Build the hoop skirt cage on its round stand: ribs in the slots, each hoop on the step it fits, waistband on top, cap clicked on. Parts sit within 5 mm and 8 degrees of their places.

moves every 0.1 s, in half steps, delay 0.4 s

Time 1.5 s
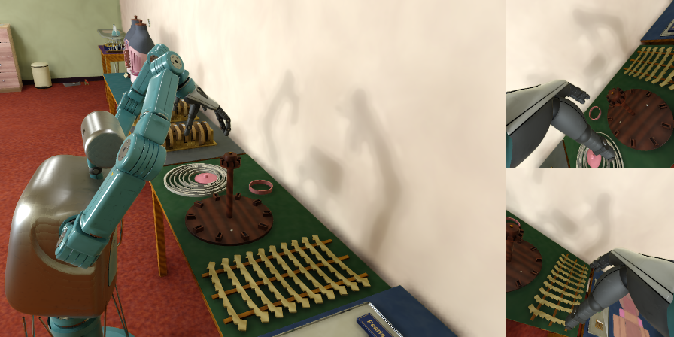C526 R469601522500600500597500523096t515488623i521606624m504606625e438595456 L443612612500600500403500477096t515512623i521394624m504394625e379618631

hold
B501498504
B505493514
B511487528
B517481542
B521476553
B525472562
B527470568
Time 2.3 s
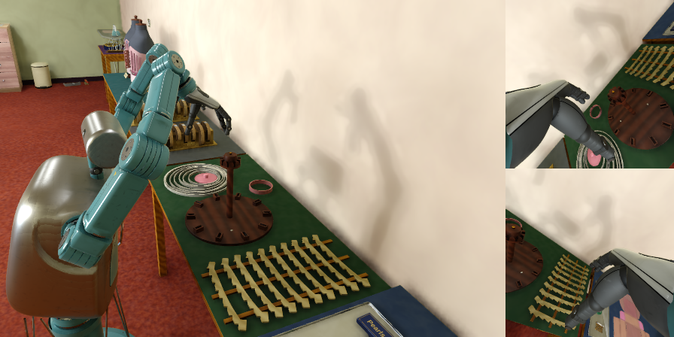C526 R471601525500600500596500528096t515488623i521606624m504606625e443595458 L440611614500600500404500473096t515512623i521394624m504394625e376618630

B528469571
B529468571
B528469569
B525472563
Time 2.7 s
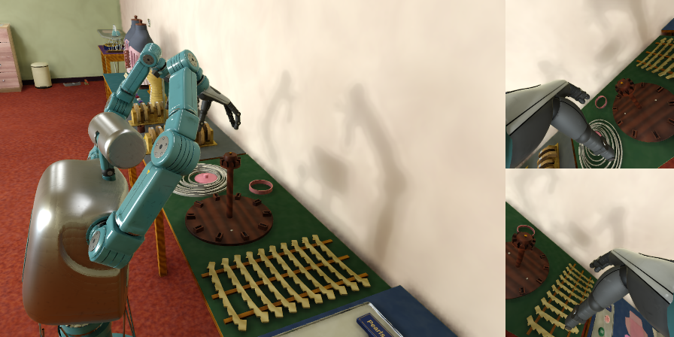C526 R478601538500600500589500545096t515488623i521606624m504606625e463595467 L432612620500600500411500455096t515512623i521394624m504394625e366618624

B522476555
B518480545
B513485533
B507491520
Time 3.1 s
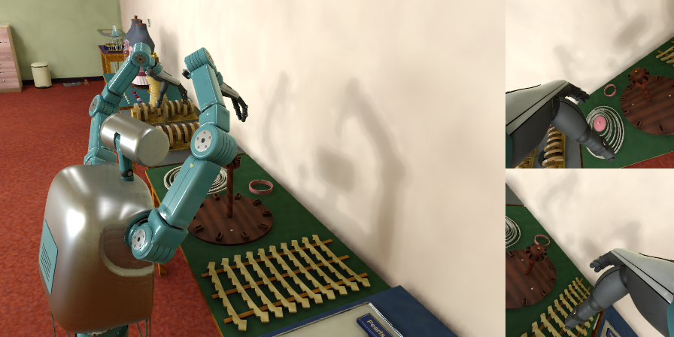C526 R484601554500600500578500563096t515488623i521606624m504606625e484595482 L421612624500600500422500437096t515512623i521394624m504394625e355618614

hold
hold
hold
hold
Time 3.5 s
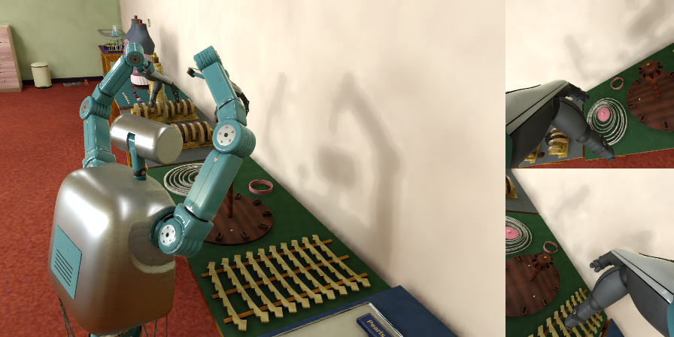C526 R485601563500600500571500571096t515488623i521606624m504606625e493595491 L415612626500600500429500429096t515512623i521394624m504394625e350618609

hold
hold
R506506498t500501500i500499500m500499500 L502502499t500499500i500501500m500501500
R514516498500502500500t500506501i500494501m500493500 L508502500t500494501i500506501m500507500
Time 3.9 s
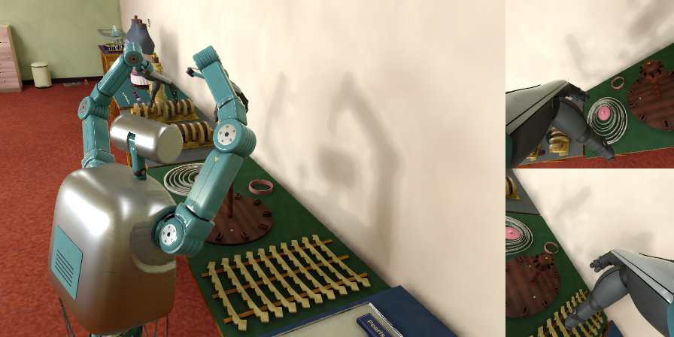C526 R484601563500600500571500571096t515488623i521606624m504606625e492595491 L414612626500600500429500429096t515512623i521394624m504394625e350618609

R533538499500504500500t500511501i500489501m500488500 L518506499t500489501i500511501m500512500
R551560497500506500500t500515501i500486501m500488500 L528510496500502500500t500485501i500514501m500512500
R565576495500506500500t500513500i500488500m500488500 L534512496t500487500i500512500m500512500
R572582496500506500500t500512500i500489500m500488500 L538514495500504500500t500488500i500511500m500512500
R574586495500508500500t500513500i500489500m500488500 L538514495t500487500i500511500m500512500
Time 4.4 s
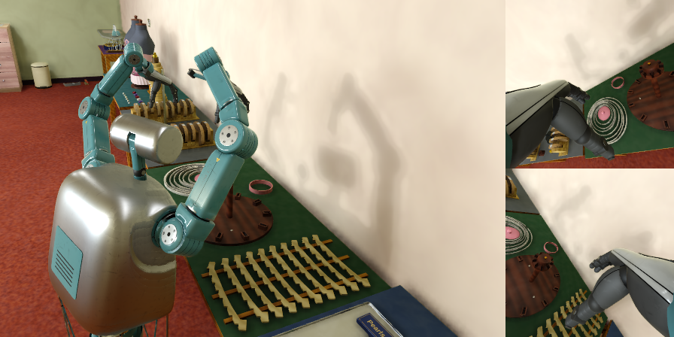C526 R486604563500600500571500570095t515492624i521601625m504602625e496597490 L415612626500600500429500429095t515508624i521399625m504398625e351618609

R574586495500508500500t500513500i500488500m500488500 L538514495500502500500t500487500i500512500m500512500
R574586495500508500500t500511500i500488500m500488500 L538512495500502500500t500499500i500501500m500501500
R574584495500508500500t500505500i500497500m500493500 L538512495t500494499i500503499m500502499
R574584495500508500500t500503499i500497499m500499499e538542474 L536514496500502500500t500499500i500504500m500504500
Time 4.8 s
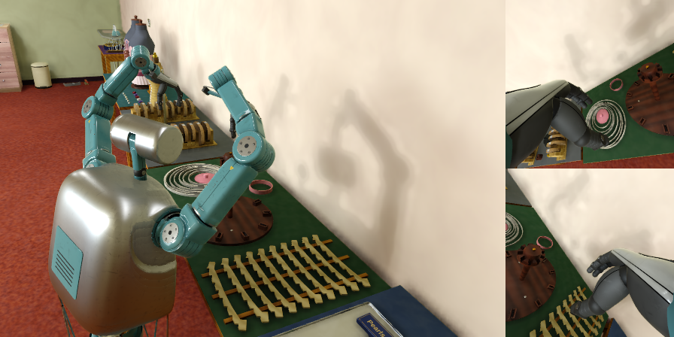C526 R501620562500600500574500567063t515508624i521585626m504586625e510605484 L423615625500600500428500431063t515492624i521415626m504414625e355618610

R572584496500508500500t500499500i500497500m500498500 L538514495500504500500t500497500i500505500m500505500
R572584496500508500500t500503500i500496500m500496500 L538514495t500498500m500504500
R574586495500508500500t500500501i500500501m500500501 L539514497499502498500t500494500i500503500m500501500
R574584495500508500500t500509499i500496499m500498499 L537514498499502498500t500499500i500501500m500502500
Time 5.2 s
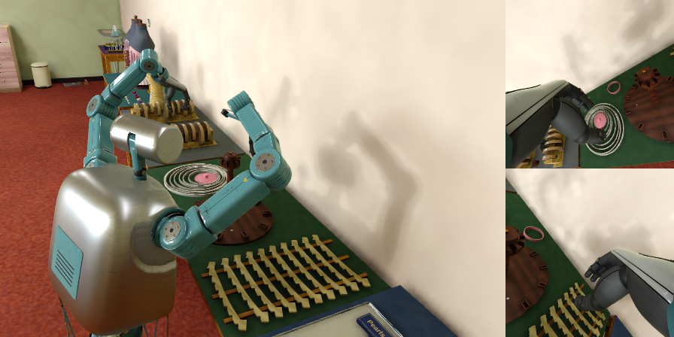C526 R516639561500600500578500562040t515520624i521575626m504574625e520615479 L431617624500600500427500432048t515484624i521421625m504420625e360617611

R574584495500508500500t500502500i500499500m500498500 L538514495t500497500i500503500e518494499
R574584495500506500500t500504499i500496499 L538512493500504500500t500502500i500499500m500501500
R573586493500506500500t500498500i500501500 L538512495
R572586496500508500500 L538514495
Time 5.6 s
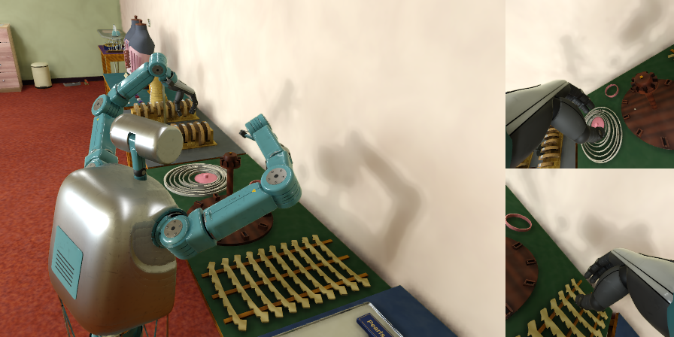C526 R532657560500600500582500557037t515521625i521572626m504573625e527625475 L439621623500600500426500433039t515479624i521426625m504424625e364617612

R572584496502508499500 L536514496502502499500
R574584495501508498500e510538499 L534512496
R573584493499508498500e507534504 L530510497500502500500
R572584496500508500500 L522508498
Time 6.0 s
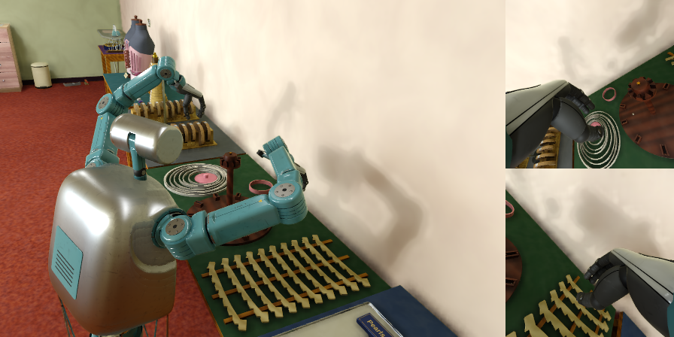C526 R548675559499600500585501553031t515524624i521570625m504570625e531635472 L447623622500600499424500435039t515481624i521426625m504426625e370616612

R572586496500508500500 L512506499
R569584494502508499500
R565580495501506498500
R549574498499504498500
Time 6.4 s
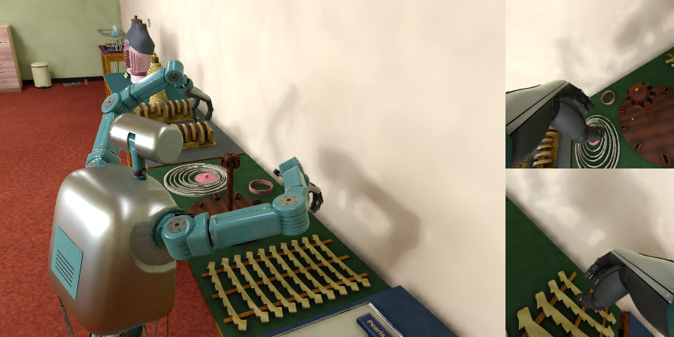C526 R563694558500600499588500548032t515523624i521571625m504570625e533644473 L454626621500600500423500436040t515481624i521426625m504426625e374616612

R531568499499504498500
R515558500
R504546499
R500530500
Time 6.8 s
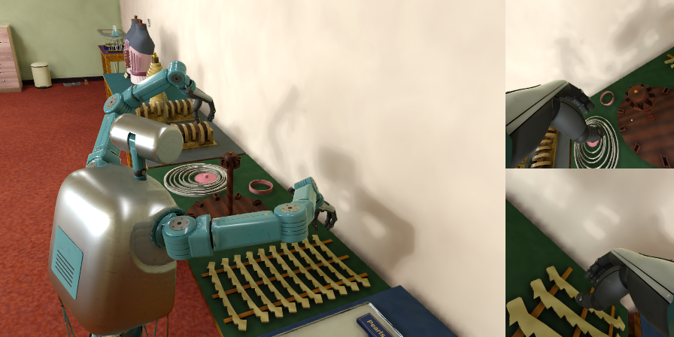C526 R578711557500600500590500544032t515523624i521571625m504570625e533653478 L455626621500600500423500436040t515481624i521426625m504426625e374616612

R500516500
hold
R500502500
hold
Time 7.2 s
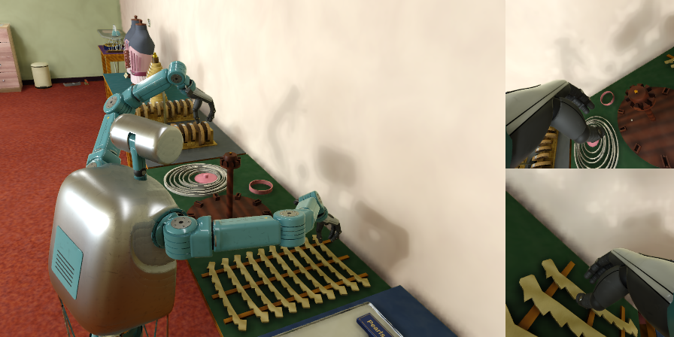C526 R581723557500600499591500542032t515523624i521571625m504570625e533658479 L455626621500600500423500436040t515481624i521426625m504426625e374616612

hold
R498502501
R498504501
R500514500
R500520500
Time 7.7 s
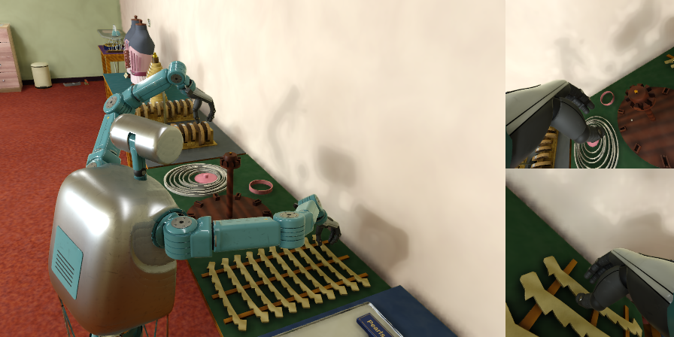C526 R581724557500600500591500542032t515523624i521571625m504570625e533658479 L455626621500600500423500436040t515481624i521426625m504426625e374616612

R500524500
R500526500
R500524500
R500518500t500502500i500498500m500497500
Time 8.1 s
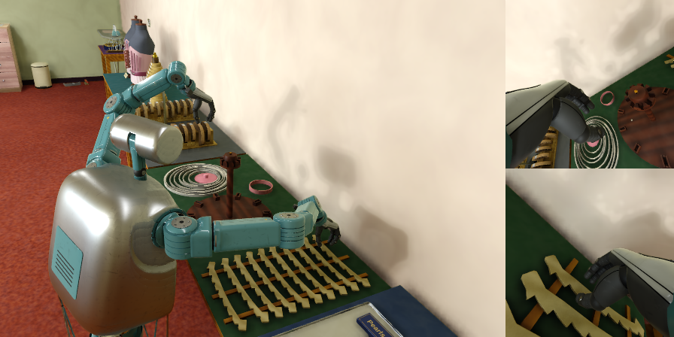C526 R581727557500600500591500542032t515523624i521571625m504570625e533660480 L455626621500600500423500436040t515481624i521426625m504426625e374616612

R500510500t500504500i500496500m500495500
R500506500m500495500
Rt500503500i500496500m500495500
Rt500503500i500496500m500495500
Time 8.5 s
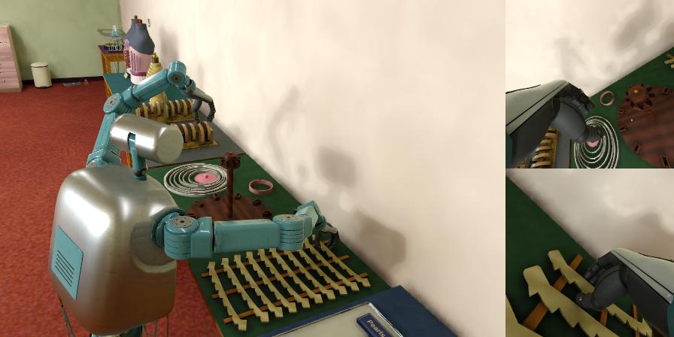C526 R581732557500600500591500542032t515523624i521570625m504570625e533662481 L455626621500600500423500436040t515481624i521426625m504426625e374616612

Rt500499500i500496500m500500499
Ri500496500m500500499
Rt500499500i500496500
Rt500505500i500499500m500498500
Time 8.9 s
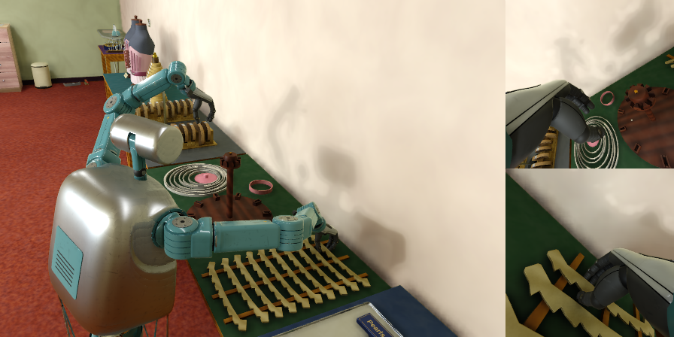C526 R581732557500600500591500542023t515527624i521565625m504564626e532662481 L455626621500600500423500436040t515481624i521426625m504426625e374616612

Rt501512497i500496498m500496499
Rt501517496i500493498m500495499
Rt501515496i499492497m500495498 L500500500500502500500t500497500i500503500m500502500
R500496500t501514496i499491497m500493498 L503502495501502498500t500492500i500509500m500508500
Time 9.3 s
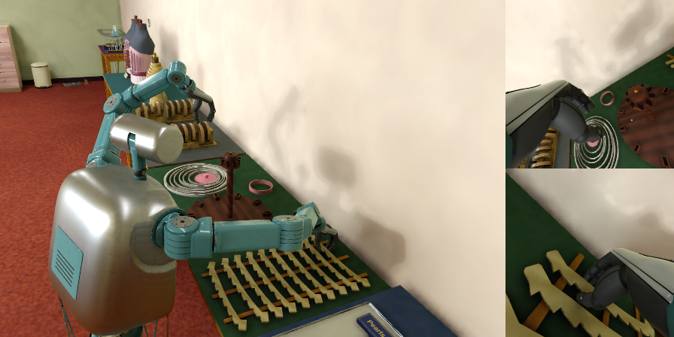C526 R581732557500600500591500542023t515525624i521562625m504564625e532662481 L455626621500600500423500436040t515481624i521426625m504426625e374616612

R500488500t501514496i499490497 L509506487503504497500t500497500i500504500m500503500
R500474500t501515496 L520514469508510493500t500495499i500503499m500502499
R500462500501500502500 L531524451514514490500t500499500i500503500m500502500
R498452501501502502500t501516496 L538530439516516489500t500497500i500504500m500504500e501502502
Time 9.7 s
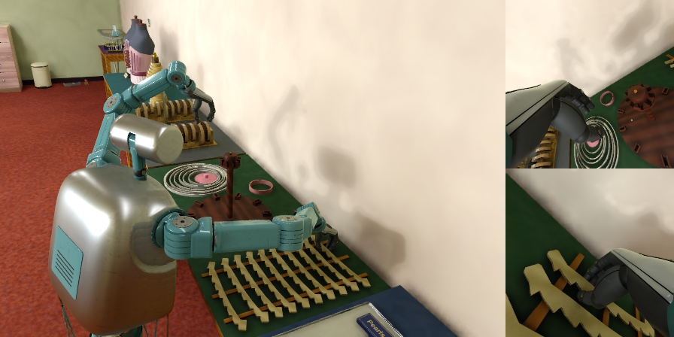C526 R581732557500600500591500542020t515528624i521563625m504563625e533662481 L455626621500600500423500436034t515478624i521429626m504428625e374616612

R492446502501504504500t501516495 L541532434517520489500t500497501e506500500
R478446504499510511500 L542534431519520486500t500496500i500503500m500504500e513502500
R466448506499516519500 L544536431519520486500t500496500m500504500e519502501
R457448509500520523500 L542534431517520487500t500495499i500504499m500501500e525500499
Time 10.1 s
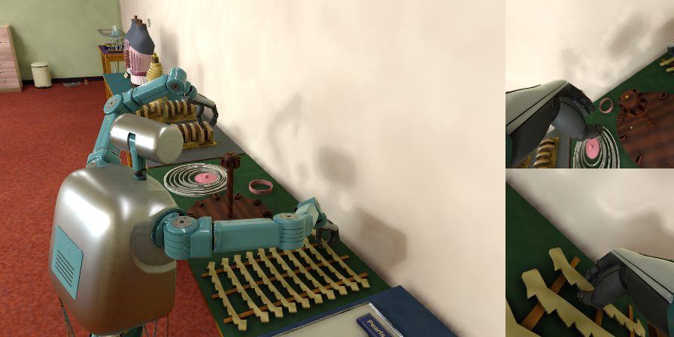C526 R580725557500600500591500542020t515528624i521562625m504563625e533659480 L462631612507599509418511444026t515474624i521434625m504432625e375617612

R450450508501524525500 L542532429517522487500t500499500i500501500m500501500e530500497
R448452509500526527500 L542534431517522487500t500496499i500503499m500501500e536500496
R448452509500526527500 L543536433519520486500t500491498i500506499m500503499e540500494
R450450508502524527500 L539532434519520486500t500499500i500501500m499500500e540498493
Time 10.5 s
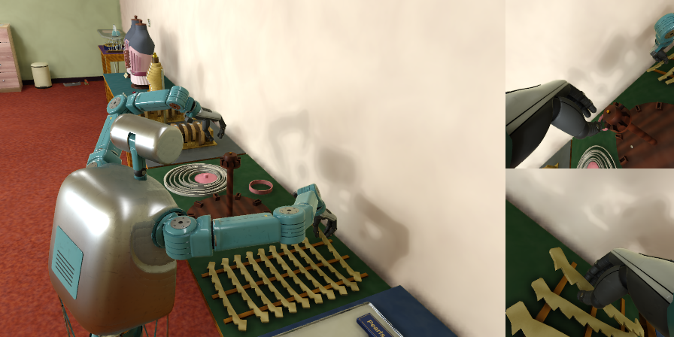C526 R574713558488599501594511532020t515528624i521562625m504563626e533653480 L471638597519596521412526459018t516470624i521437625m504437625e379617612

R448452507502524527500 L535530435517520487500t499503501i500497501
R448452507500526527500 L528524440517520487500m500499501
R448452507500526527500 L525522443519520486500t500503501
R450452508500524527500 L521520444519522486500
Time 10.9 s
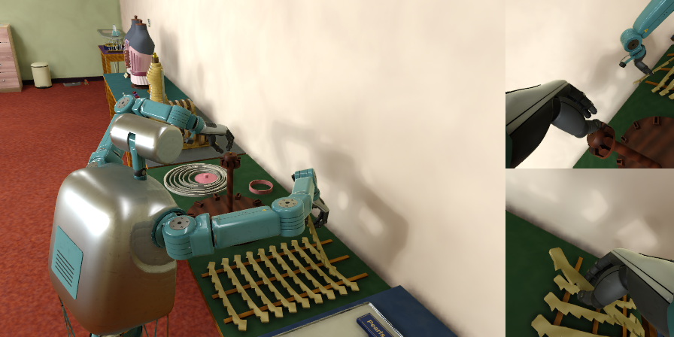C526 R562703560470595506595529514020t515528624i521562625m504563626e532648483 L481645583532590530411539478009t516464623i521442624m504438624e387616611

R450452508500524527500 L521520444517522487500
R448452507502524527500 L522520446517520487500e540504486
R448452507502524527500 L522520446519520486500e541504484
R447452505500526527500e495480504 L521520444519520486500e545508483
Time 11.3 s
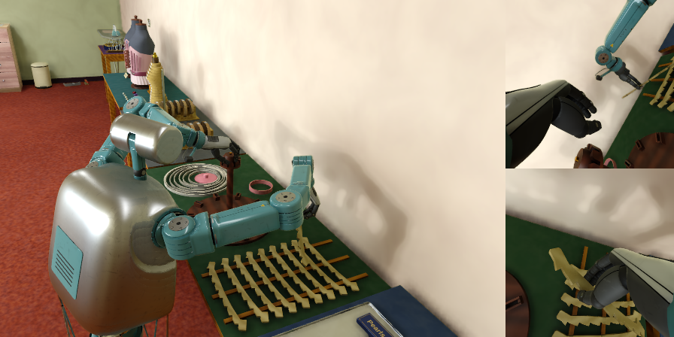C526 R550692562453587514588548497020t515528624i521562625m504563626e530644485 L487650571545581536413550497017t515469624i521437625m504437625e396617609

R448454507500526527500t500516496m501492497e494480502 L522522446517520487500e545512483
R448454507502524527500 L522520446517520487500e545514483
R447454505502524527500 L522520446519522486500e542514481
R452456506501522525500 L520520448517520489500
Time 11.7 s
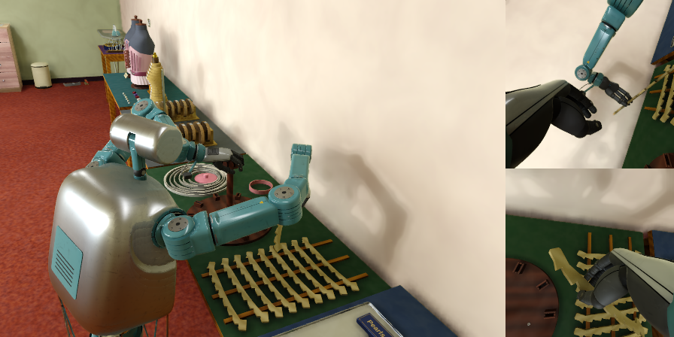C526 R538681564441577525575564482020t515528624i521562625m504563626e529640486 L492653559559571539420557517017t515469625i521437625m504437625e405618605

R457462504500520523500 L518518455514516490500
R470474505501514516500 L512512471510512493500
R484486503500508508500 L506506486507506496500
R492494502 L503502495501502498500
